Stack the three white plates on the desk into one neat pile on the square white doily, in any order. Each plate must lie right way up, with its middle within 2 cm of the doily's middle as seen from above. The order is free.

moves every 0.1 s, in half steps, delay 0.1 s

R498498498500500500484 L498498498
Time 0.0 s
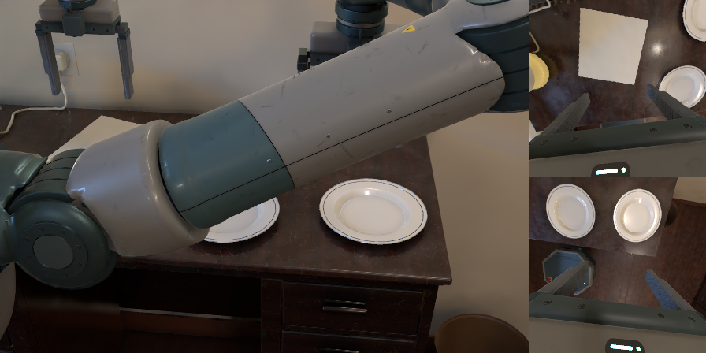C535 R530633460500600500599500490128e550556378 L418648527500600500599500490128e340594494

R506502501501502504500 L484488500500498500500
R520510504502508512470 L463472505500494500500
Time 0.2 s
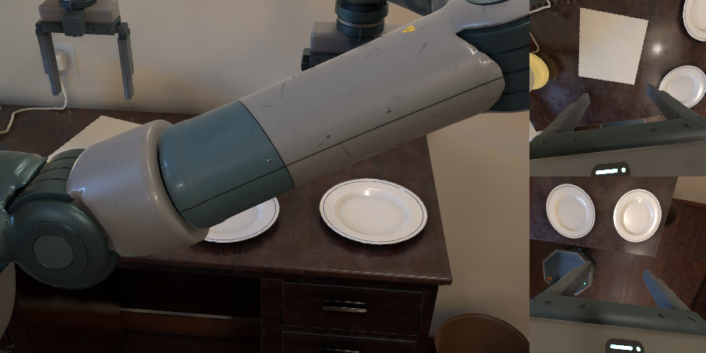C535 R531633460499600500599501490112e550557377 L418648527500600500599500490128e340594494

R537524509503514523500 L434450512500488500500
R553534511506518533476 L413434515500484500500e436454496
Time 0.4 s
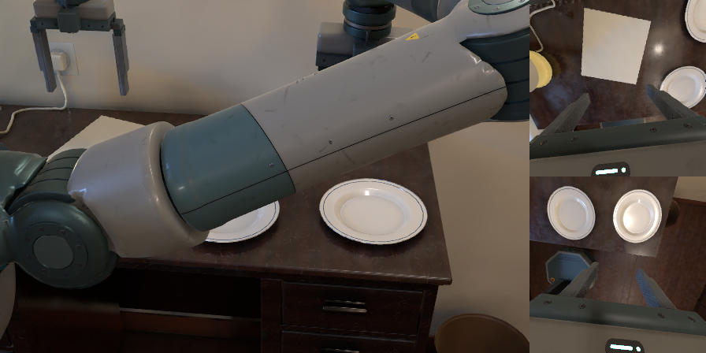C535 R533634461494600501599506486086e552561376 L413645528500600500600500493128e336592494

R563546512507520539500 L409430515500484500500e431442491
R567552510509522539485 L420438514500486500500e443450491
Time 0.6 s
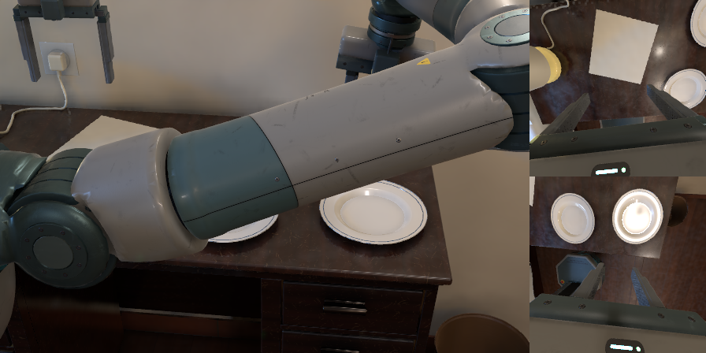C535 R539638463482598504596518481062e555570375 L405639530500600500600500498128e329587494

R565558510511522540500 L445456507e461468491
R561560510511524538494 L469476504
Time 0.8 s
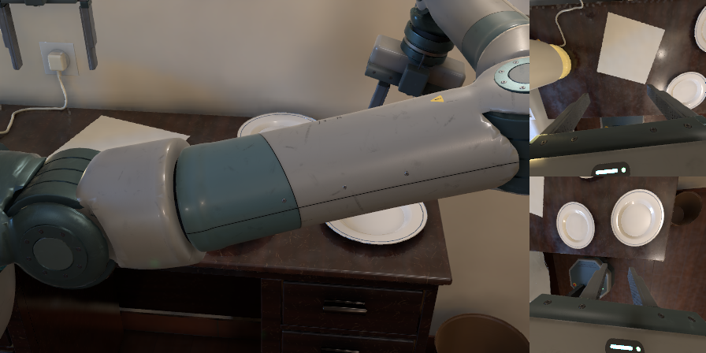C535 R545643464470595508592531475047e558580373 L400634531500600500600500501128e325583493

R553560511513524538500 L486492500500498500500
R545556510514522536500e510646497
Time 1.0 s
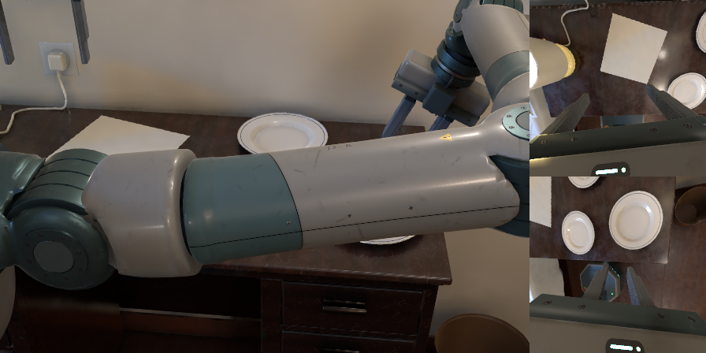C535 R550648465460591514585542470041e559591372 L398633531500600500600500501128e324582493

R539556511514520534500e500656498 L496498498
R535558508516520534500
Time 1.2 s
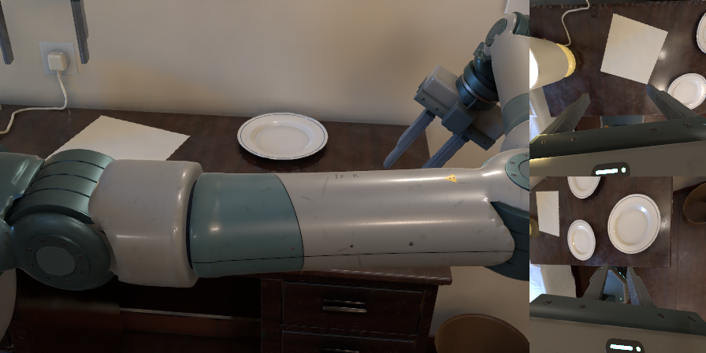C535 R554653467451585521578553467041e560605372 L398633531500600500600500502128e324583492

R533560508518522534500 L498496498
R533562506518524534500
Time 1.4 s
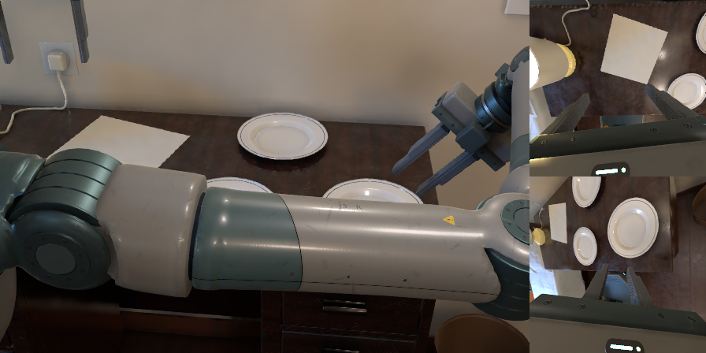C535 R557659468444578528570563465041e559616372 L398633531500600500600500502128e324582492

R535558508520524535500
R535554510522524535500
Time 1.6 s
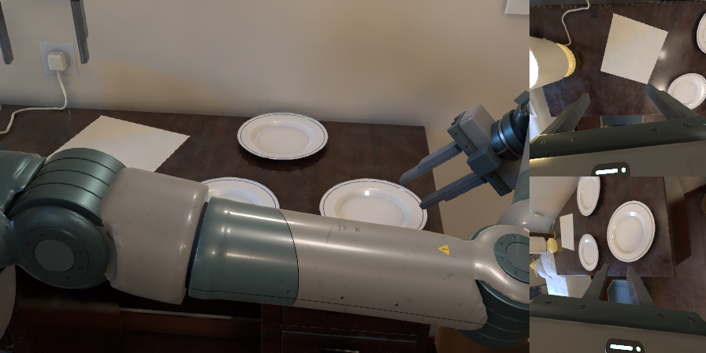C535 R561664469438570537560572465041e557625371 L398633531500600500600500502128e324582493

R535554510524522535500
R535552508524522533500
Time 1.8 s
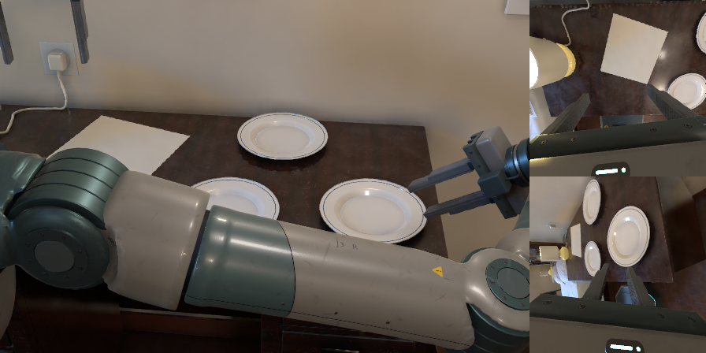C535 R564669470434560546549580466041e555632372 L398633531500600500600500502128e324582493

R535552506526522532500
R531550508526524532500
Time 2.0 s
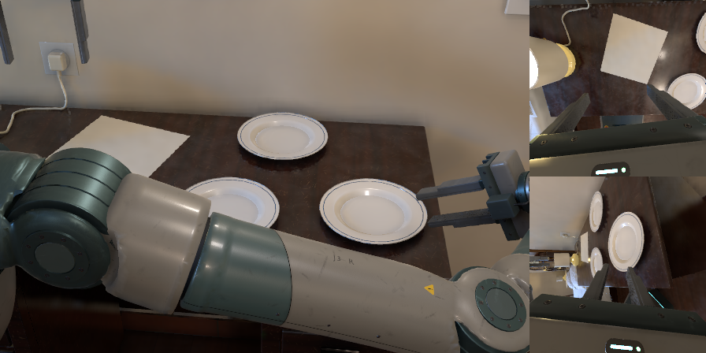C535 R567674470432549554539587470041e553639373 L398633531500600500600500502128e324582493

R527548509527522530500
R519542508521520525500
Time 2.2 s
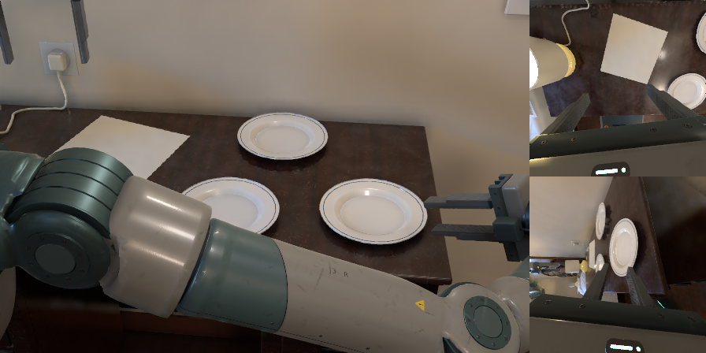C535 R570678471432538562528593475041e550646375 L398633531500600500600500502128e324582493

R509530507516514516500
R501516504509508509500
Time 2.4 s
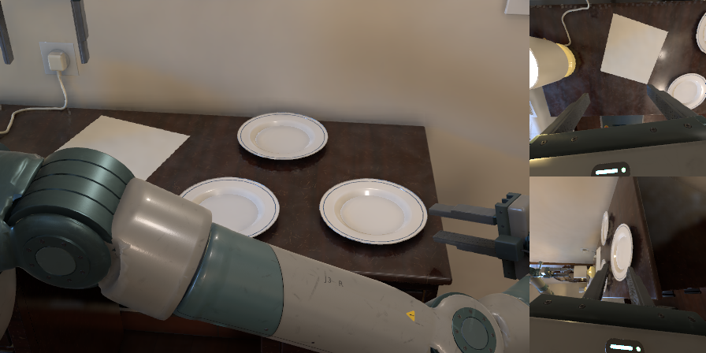C535 R572682472433530568521595479041e548650377 L398633531500600500600500502128e324582493

hold
hold
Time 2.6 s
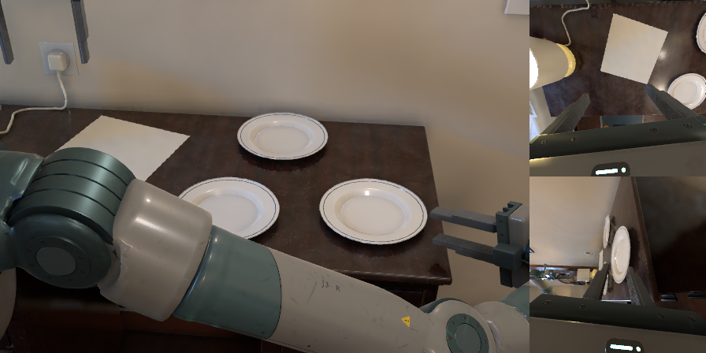C535 R572682473433527569519596480041e548651377 L398633531500600500600500502128e324582493

hold
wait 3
R497492496 L497496496
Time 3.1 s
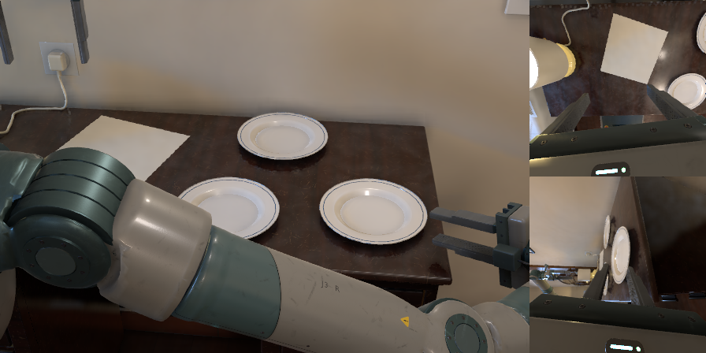C535 R572683473433527569519596480041e548651377 L398633531500600500600500502128e324582493

hold
hold
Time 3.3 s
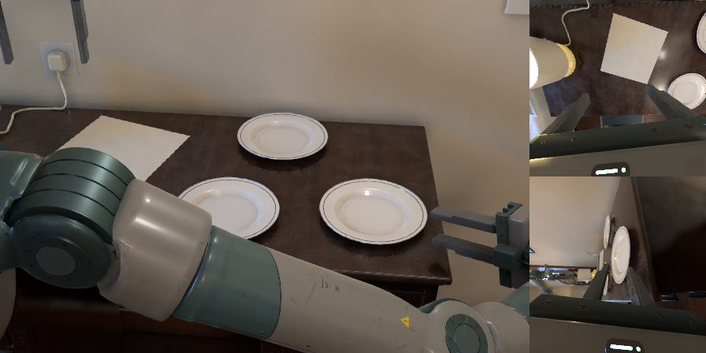C535 R572682472433528569519596480041e548651377 L398633531500600500600500502128e324582492

L496498498
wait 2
R487514508
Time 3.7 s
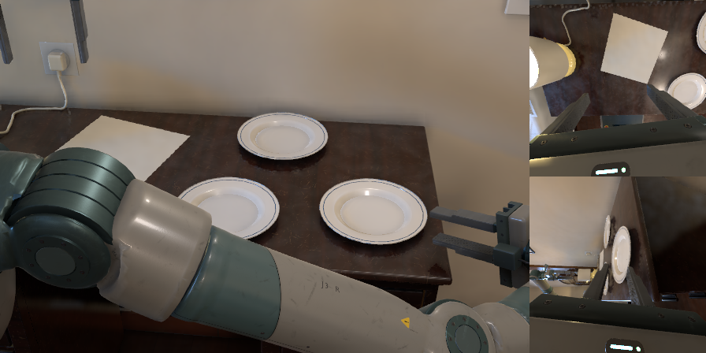C535 R572682472433528569519596480041e548651377 L398633531500600500600500502128e323582492

R475528519
R466534530
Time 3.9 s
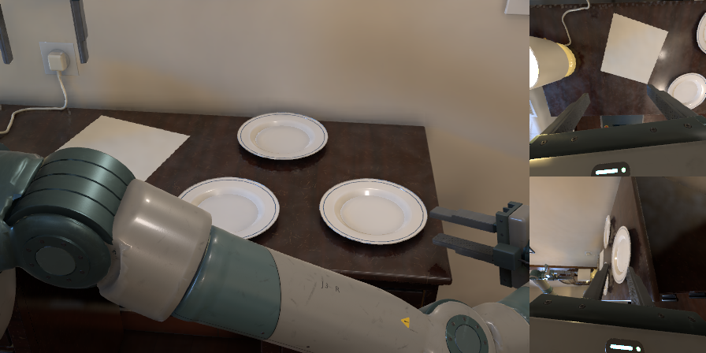C535 R571683473433528569519596480041e547653377 L398633531500600500600500502128e323582492

R466524534
R466514532
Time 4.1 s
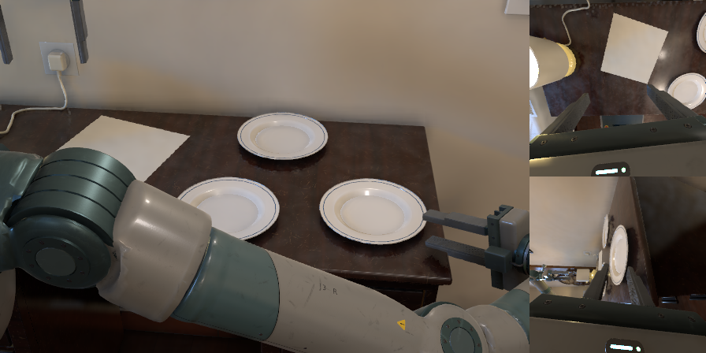C535 R568687476433527569519596480041e546655379 L398633531500600500600500502128e323582492

R468506526
R473502523e496506503
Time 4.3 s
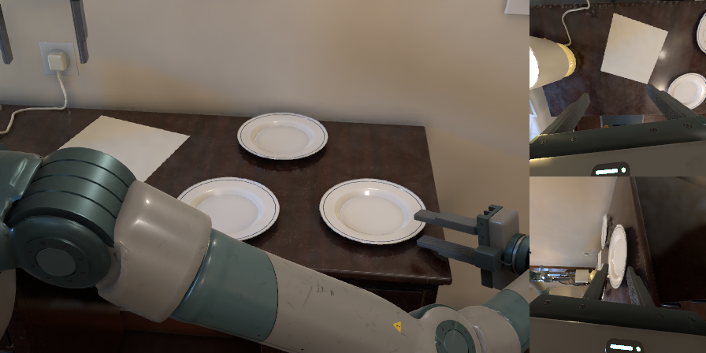C535 R565688479433527569519596480041e545657379 L398633531500600500600500502128e323582492

R477500519e496504503
R484498512
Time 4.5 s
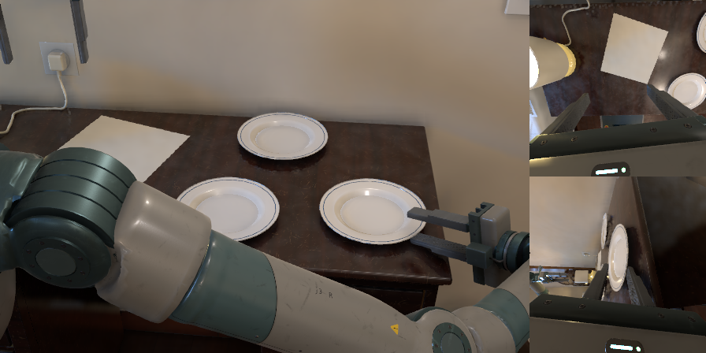C535 R563688481433528569519596480041e545657379 L398633531500600500600500502128e323582492

hold
hold
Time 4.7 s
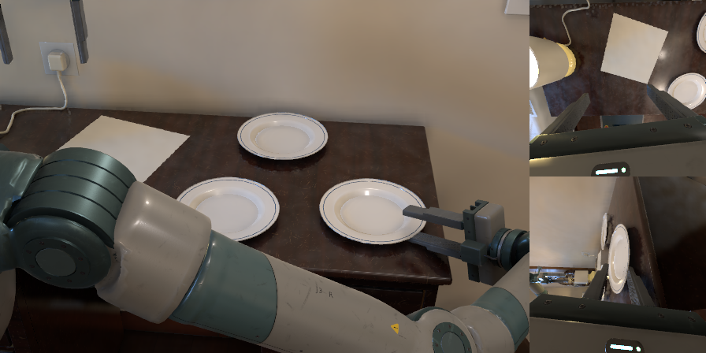C535 R562688482433528569519596480041e544657379 L398633531500600500600500502128e323582492

R498496498502500500460
hold
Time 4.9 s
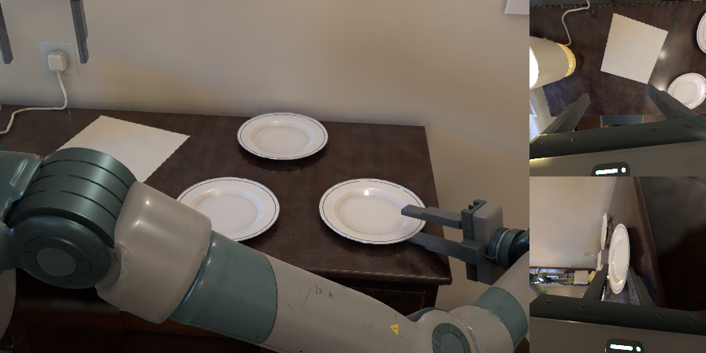C535 R562688482433528569519596480041e544657379 L398633531500600500600500502128e323582492

hold
hold
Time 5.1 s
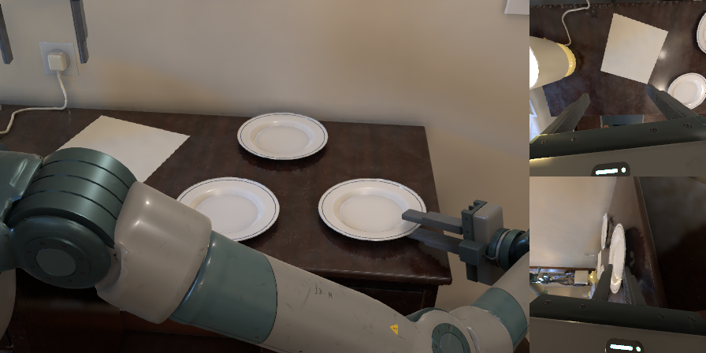C535 R562689482433527569519596480004e544657379 L398633531500600500600500502128e323582492

R496490500
R496474498500500500500
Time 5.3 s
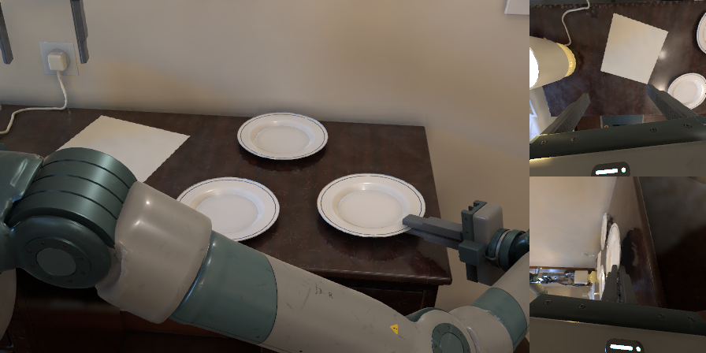C535 R562689482433528569519596480004e544657379 L398633531500600500600500502128e323582492

R496456498
R498442498
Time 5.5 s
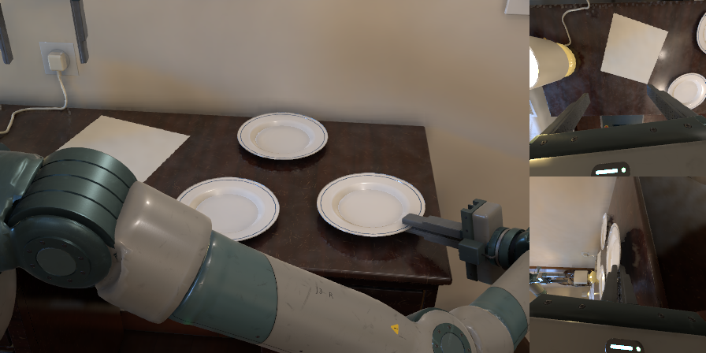C535 R562687482433528569520596479004e545656378 L398633531500600500600500502128e323582492

R498440498504500502500
R498454498
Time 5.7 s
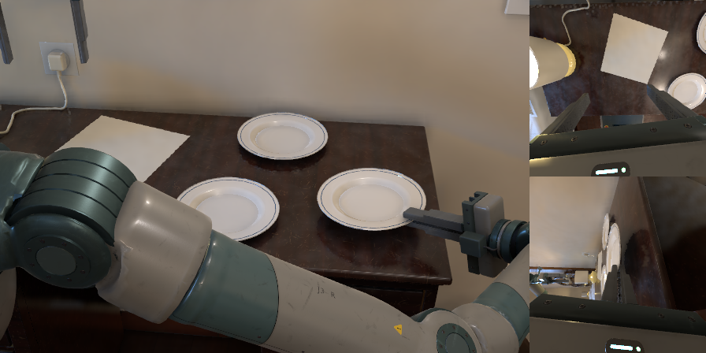C535 R562682482433529569520596479004e546654376 L398633531500600500600500502128e323582492

hold
hold
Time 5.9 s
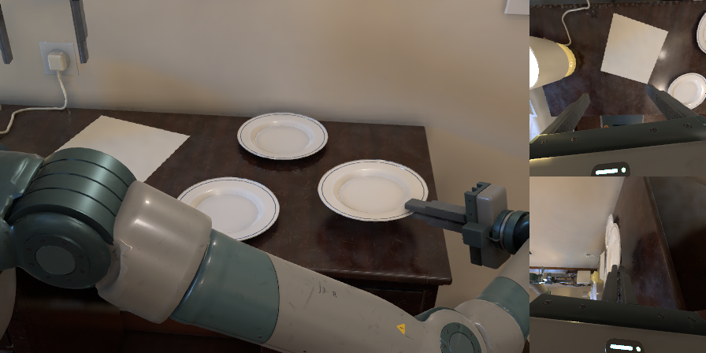C535 R562679482433528569520596480004e546654376 L398633531500600500600500502128e323582492

hold
R479492507504498502500
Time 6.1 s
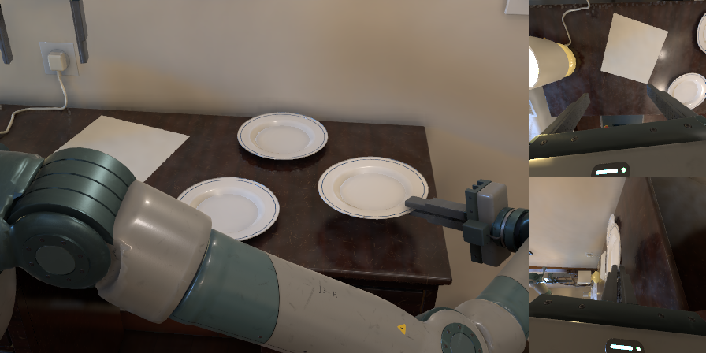C535 R562679482433528569520596480004e546654376 L398633531500600500600500502128e323582492

R455490519502496502500
R425488535502492500500
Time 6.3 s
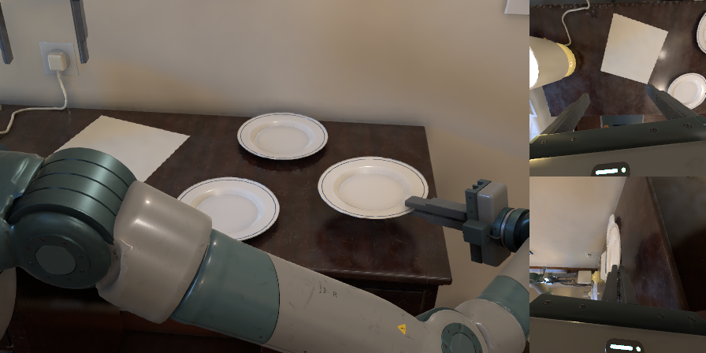C535 R561679483433528569519596480004e546655376 L398633531500600500600500502128e323582492

R404486544502488500500
R389486553502486500500e489518525
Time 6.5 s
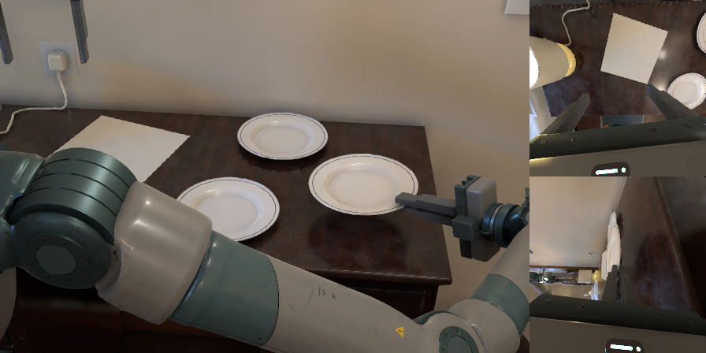C535 R554678487431529567520596480004e545656376 L398633531500600500600500502128e323582492

R382486556502486502500e488518531
R380486558502486500500e485520538
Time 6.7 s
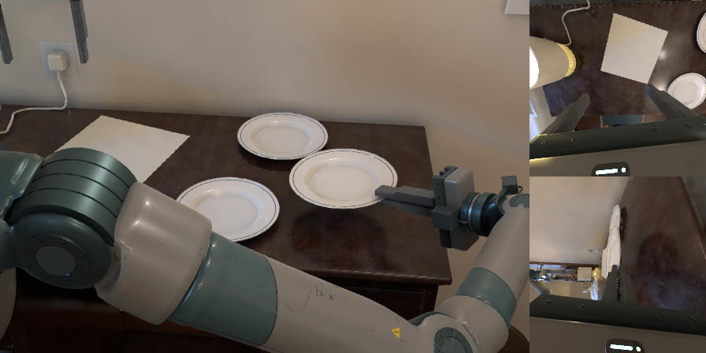C535 R544677491429529564522596481004e544657378 L398633531500600500600500502128e323582492

R378486559502486500500e480524548
R378488559502486500500e479524556
